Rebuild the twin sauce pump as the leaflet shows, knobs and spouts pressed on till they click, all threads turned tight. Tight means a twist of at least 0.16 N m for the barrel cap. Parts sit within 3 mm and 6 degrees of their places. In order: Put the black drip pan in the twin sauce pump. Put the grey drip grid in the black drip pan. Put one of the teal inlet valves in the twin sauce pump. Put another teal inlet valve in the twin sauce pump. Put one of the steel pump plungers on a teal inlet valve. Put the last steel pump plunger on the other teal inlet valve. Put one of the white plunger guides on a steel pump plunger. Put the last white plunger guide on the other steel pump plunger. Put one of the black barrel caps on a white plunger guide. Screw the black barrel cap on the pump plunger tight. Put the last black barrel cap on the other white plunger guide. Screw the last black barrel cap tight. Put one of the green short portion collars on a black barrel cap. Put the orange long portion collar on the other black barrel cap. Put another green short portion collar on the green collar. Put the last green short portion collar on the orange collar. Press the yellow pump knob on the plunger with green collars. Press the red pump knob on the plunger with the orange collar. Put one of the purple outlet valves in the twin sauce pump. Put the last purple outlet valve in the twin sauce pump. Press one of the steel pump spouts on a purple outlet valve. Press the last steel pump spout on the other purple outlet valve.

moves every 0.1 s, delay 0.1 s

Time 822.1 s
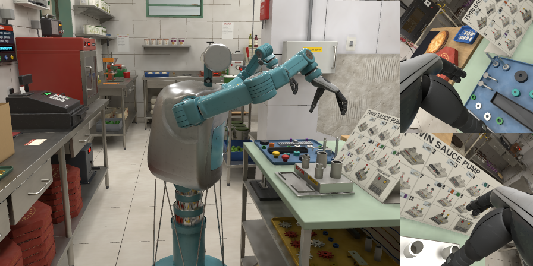C513 R625559605500600500595500468096t515488623i521606624m504606625e552533563 L604553707500600500405500532096t515512623i521394624m504394625e562546773

hold
R500498500 L500498500
R499492500e497492501 L499493500e502496499
R499485501e495483503 L498486500e503491499
R498478501e494477504 L498480501e502484499
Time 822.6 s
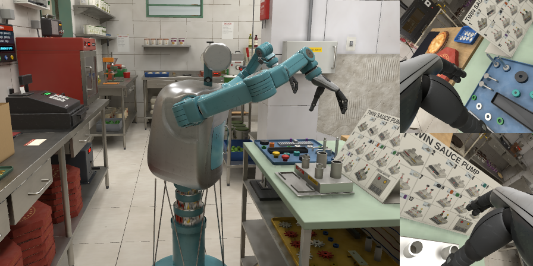C513 R625556605500600500595500468096t515488623i521606624m504606625e551529564 L603550707500600500405500532096t515512623i521394624m504394625e563544772

R498475500500500499500e493475505 L499475501500500499500e502479498
R500472499e494474507 L500471500e504479497
R501474500e495475508 L500473500e504479496
R500477501e495477507 L501477500e502480498
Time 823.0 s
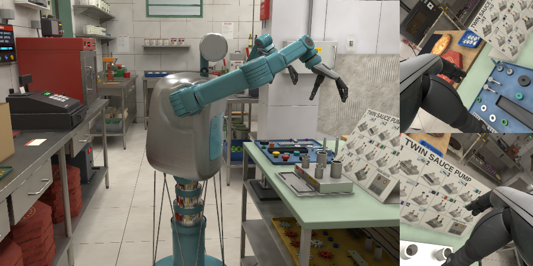C513 R624544605501600500595499468096t515488623i521606624m504606625e548518567 L603538707501600500405501532096t515512623i521394624m504394625e564535771

R500481501e496480505 L500481500e500482498
R500482500e496481504 L500482500e500484499
R500483499e496481504 L500483500e500484499
R500485499e497483503 L500485500e500485499
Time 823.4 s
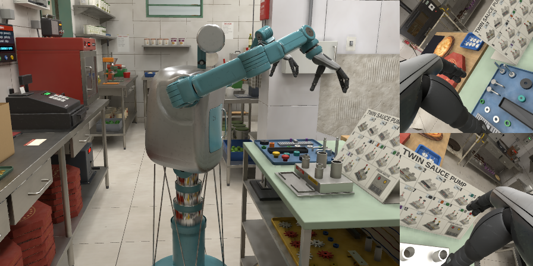C513 R624535605501600500595499468096t515488623i521606624m504606625e546509569 L603530708501600500405501532096t515512623i521394624m504394625e564527770

R500482500e497482504 L500482500e502484498
R501480500500500500500e497480505 L501480499e502483497
R501480500e497480505 L501480500e502482497
R501481500e497479505 L501481500e501482498
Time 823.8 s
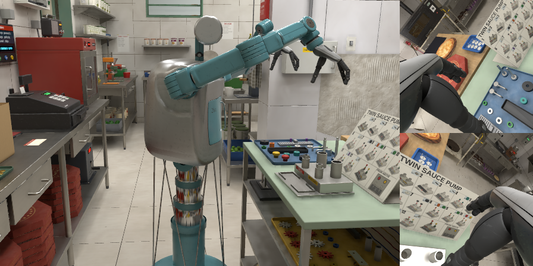C513 R624528605500600500595500469096t515488623i521606624m504606625e545501571 L603522707501600500405501532096t515512623i521394624m504394625e564520769

R501481500e497479504 L500481500e501483497
R500483500e497480503 L500482500e502484498
R500488499e498483501 L501487499500500501500e501486499
R501494499e499490501 L501494499e503495498
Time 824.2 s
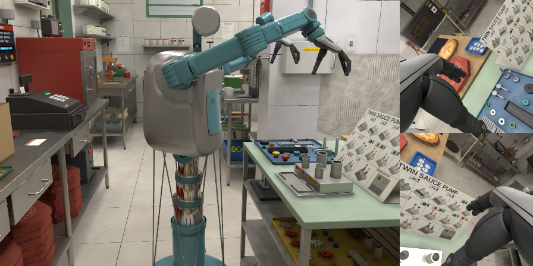C513 R625521605500600500595500468096t515488623i521606624m504606625e544493572 L603515707500600500405500532096t515512623i521394624m504394625e565514768

R501499499 Le503501498
hold
hold
hold
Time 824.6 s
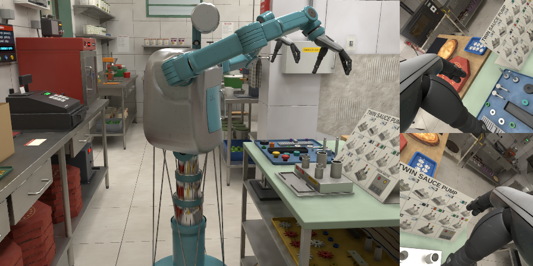C513 R625521605500600500595500468096t515488623i521606624m504606625e543492572 L604515707500600500405500532096t515512623i521394624m504394625e565514768

B501499501
B505493507
R501500500500500501500 B512483519
B520472531
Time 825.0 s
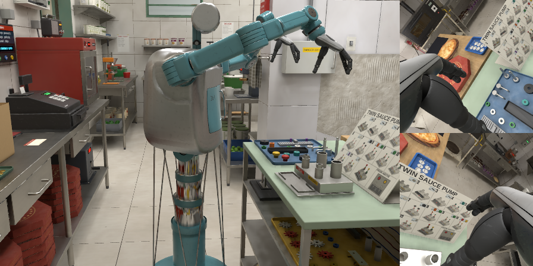C513 R627521606500600500596500471096t515488623i521606624m504606625e547492570 L603515707500600500404500529096t515512623i521394624m504394625e564514766

B528463541
B533457547
B536454551
B536454552
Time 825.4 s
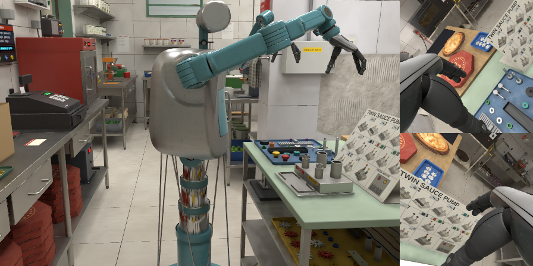C513 R642521604500600500599500485096t515488623i521606624m504606625e567492558 L603515701500600500401500515096t515512623i521394624m504394625e556514754

B534456550
B530461545
B524468536
B517477525
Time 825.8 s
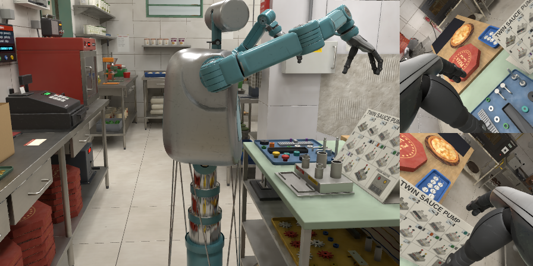C513 R657521604499600500600501500096t515488623i521606624m504606625e588492549 L605515695500600500400500500096t515512623i521394624m504394625e549514742

B509488513
hold
hold
hold
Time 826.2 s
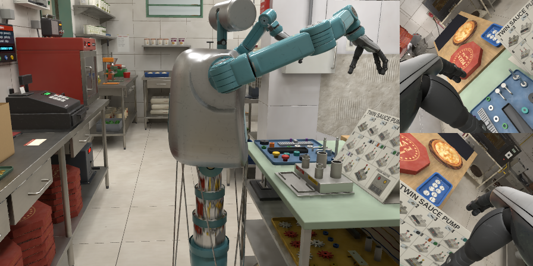C513 R658521605500600500600500501096t515488623i521606624m504606625e592492547 L604515695500600500400500499096t515512623i521394624m504394625e549514739

R500500499
hold
hold
hold
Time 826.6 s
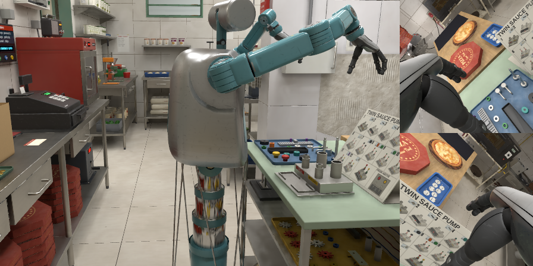C513 R658521605500600500600500501096t515488623i521606624m504606625e592492547 L605515695500600500400500499096t515512623i521394624m504394625e549514739

hold
hold
Li501500500m501500500
Li502500500
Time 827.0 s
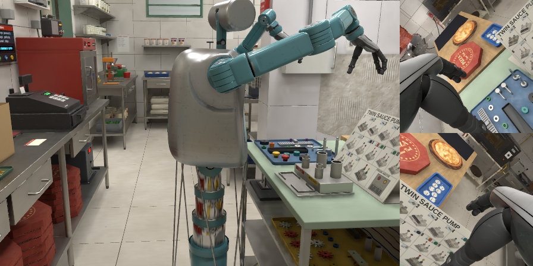C513 R658521605500600500600500501096t515488623i521606624m504606625e592492547 L604515695500600500400500499096t515512623i523395624m505394625e549514739

Li502500500m502500500
hold
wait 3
R499501498500499500500t500502501i500498501m500497500 L501508500500496500500t500498501i501506501m500503500
R499503495500498500500t500508501i500492501m500492500 L501517500500492500500t500492501i500511501m500508500
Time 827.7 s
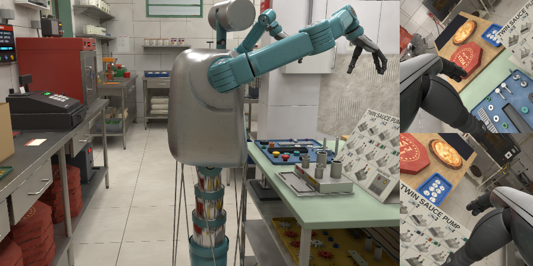C513 R658521605500600500600500502096t515488623i521605624m504606625e592492547 L605516695500600500400500497096t515512623i524396625m506394625e548514740

R498505491500497500500t500511501i500489501m500488500 L502527500500487500500t500488501i500514500m500512500
R496506487500496500500t500512500i500488500m500488500 L503535500500483500500t500487501i500512500m500512500
R495509483500494500500t500512500i500489500m500488500 L503539500500482500500i500512500m500512500
R494511480500492500500t500512500i500489500m500488500 L503539500500481500500i500513500m500512500
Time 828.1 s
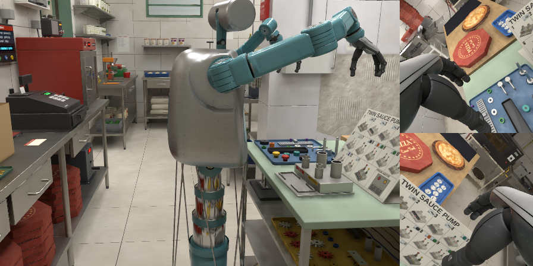C513 R656524600500600500600500508072t515503624i521590625m504591625e592494539 L606530695500600500403500474070t515497626i524413625m506409625e546518741

R493513476500490500500t500514500i500488500m500488500 L504540500500481500500t500497498i500512500m500512500
R492514473500490501500t500513500i500489500m500488500 L504540500500481500500t500493499i500512500m500512500
R490516470500489501500t500504500i500498500m500499500 L503540500500481500500t500490500i500512500m500512500
R489517469500488500500t501516498i500490499m500495499 L503540501500481500500t500489500i500511500m500512500
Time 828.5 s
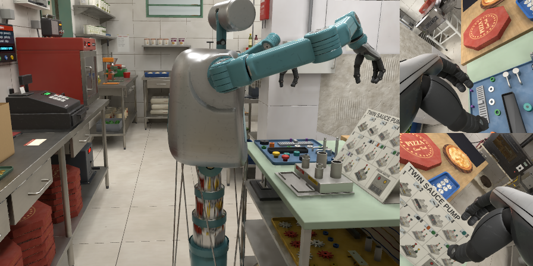C513 R652531587500600499597500525047t515517624i521578626m504579625e590499523 L607549695500600499416499445044t515488625i524431625m506427625e548523740

R488518466500487500500t500501500i500497500m500497500 L503539501500481499500t500489500i500505500m500511500
R487519464500486501500t500507499i500493499m500495499 L503539500501481500500t500489500i500503500m500505500
R485520463500485501500t499495500i500501500m500498500 L503540500501481500500t500489500m500504500e514514493
R484521462500485501500t500497500 L504540500500481500500t500498499i500503499m500502499
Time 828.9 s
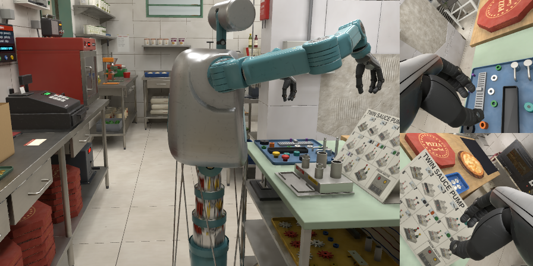C513 R647538573500600499590500543035t515523624i521572625m504574625e583506506 L609564695500600500433500426027t515477625i524436625m506434625e553529737

R482521460500485501500t500496501 L503540500500481500500t501486496i499508498m500509497
R481521460501485500500 L503540500500481500500t500496500i501500500m500501500e514513490
R482520464501486500500i500501500 L503537500500482500500t499498501i500497501e514505491
R486514474500490501500e482520483 L503534500501484499500t499502501i500498501m500498501e514503491
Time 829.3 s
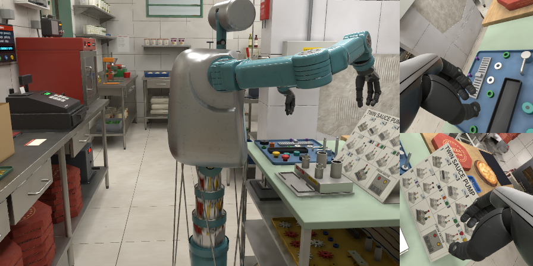C513 R639547557501600500579499561040t515519625i521574625m504574625e571514491 L610581695500600500456499410017t516470624i524438625m506438625e559534734

R493506488e494515494 L502524501501488499500t501487496i499507498m500506497e510503493
L501511501t500499500i500499500m500499500
hold
hold
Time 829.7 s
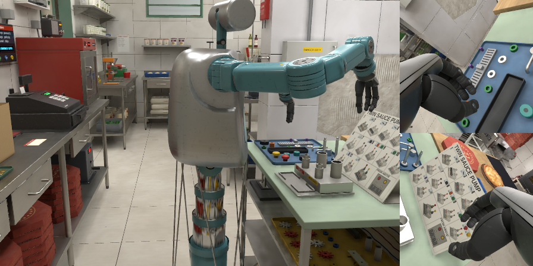C513 R637548554500600500577500564040t515519625i521574625m504574625e569518490 L610587695500600501465501406014t515467623i523438625m506438624e562535732

L500500500
R497501499500501501500 L501502500499499500500
R491500497501502502500 L501504500499498501500
R484500493503505504500 L500507500500497501500
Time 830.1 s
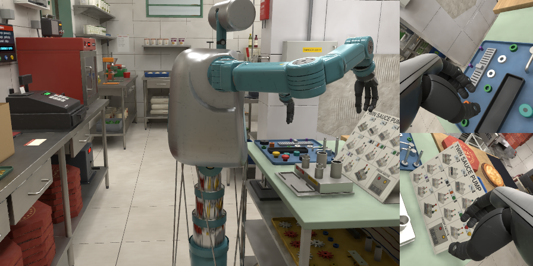C513 R636548553498600501578501563040t515519625i521574625m504574625e568518489 L611588695500600500467500406018t515469624i524436625m506437625e562535732

R477500489504507506500 L500510500500495500500
R470500486504509507500 L501514499500494500500
R465499485505510508500 L502516500500493500500
R461499483506512510500 L502519500500492500500
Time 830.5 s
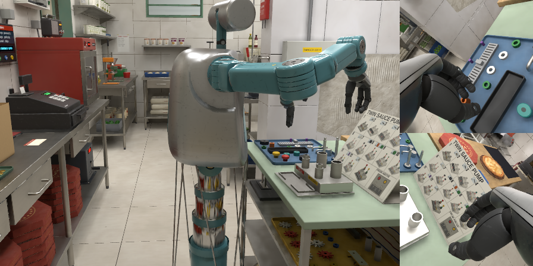C513 R623548548490599508585505553040t515519625i521574625m504574625e558519482 L611594695500600500475500403018t515469624i524436625m506437625e563538730

R458500481507513511500 L502520500500491500500
R456500480507513512500 L501521500500491500500
R454500480507513512500 L502520500500491499500
R454500480507513512500 L502520501500490500500
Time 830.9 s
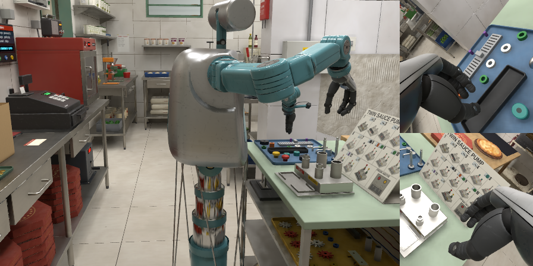C513 R604548540477595521592515536040t515519625i521574625m504574625e540519476 L612603695500600499488499401018t515470624i524436625m506436625e565543727

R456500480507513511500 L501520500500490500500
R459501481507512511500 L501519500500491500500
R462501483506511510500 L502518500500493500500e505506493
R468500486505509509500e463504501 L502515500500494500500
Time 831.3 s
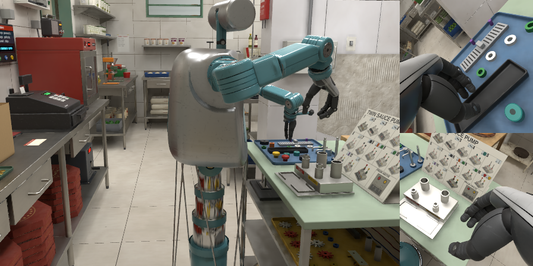C513 R586548533468588535594526521040t515519625i521574625m504574625e518519474 L612611695499600499501499400018t515470624i524436625m506436625e567547723

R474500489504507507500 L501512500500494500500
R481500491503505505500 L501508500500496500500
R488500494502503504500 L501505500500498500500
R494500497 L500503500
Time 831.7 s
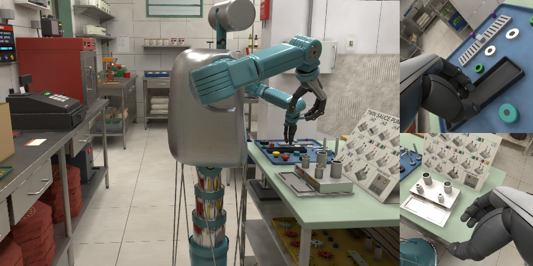C513 R577548529465583542594532515040t515519625i521574625m504574625e508520475 L613615695499600499508499400018t515470624i524436625m506437625e568549722

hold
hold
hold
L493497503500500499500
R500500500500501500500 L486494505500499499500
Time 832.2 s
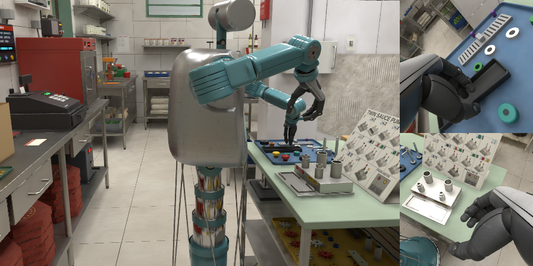C513 R576548529464583543593533515040t515519625i521574625m504574625e508520475 L613615695500600499508499400018t515470624i524436625m506437625e567549722

L485496505
L488500504
L494502502
L498501501
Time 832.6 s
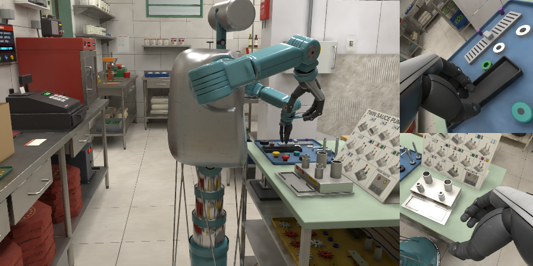C513 R576548529464583543593533514040t515519625i521574625m504574625e507520475 L607614697500600499509499400018t515470624i524436625m506436625e564548725

hold
hold
L500509501
L499517502501499500500
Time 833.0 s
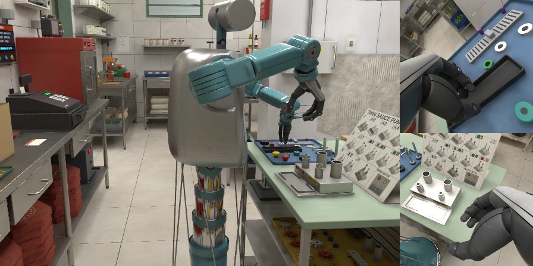C513 R576548529464583543593533514040t515519625i521574625m504574625e507520475 L607615698500600499509499400018t515470624i524436625m506436625e564549725

L499522502
L500522501500500500500
L500517501
L500511501
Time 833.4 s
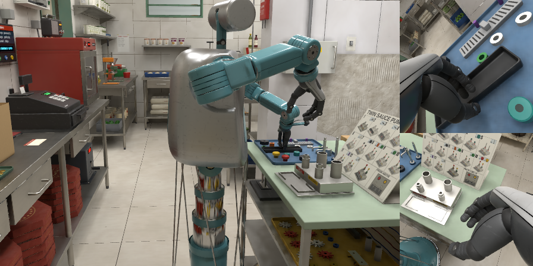C513 R576548529464583543593533514040t515519625i521574625m504574625e507520475 L607624698500600500509500400018t515470624i524436625m506436625e564553724

L500505500
hold
L500500500
Lt500498500i500502500m500502500
Lt500496500i500505500m500504500
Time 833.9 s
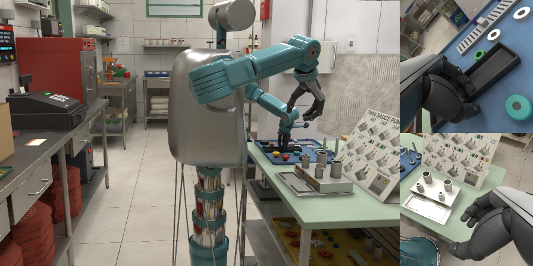C513 R576548529464583543593533514040t515519625i521574625m504574625e507520475 L607625698500600500509500400018t515469624i524436625m506437625e564553723

Lm500504500
Lt500497500i500505500m500504500
Lt500497500i500505500m500504500
Lt500497500i500505500m500504500
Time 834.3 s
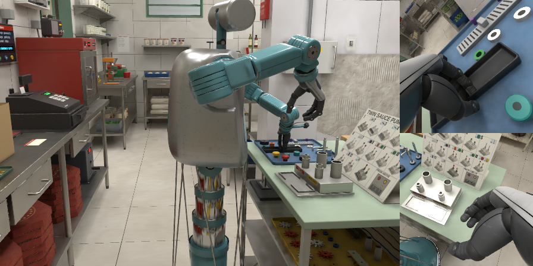C513 R576548529464583543593533514040t515519625i521574625m504574625e507520475 L606625698500600500509500400006t515464624i524443626m506443625e564553723

Lt500497500i500505500m500504500
Lt500497500i500506500m500504500
Lt500496500m500505500
Lt499500500i500502499m501500500
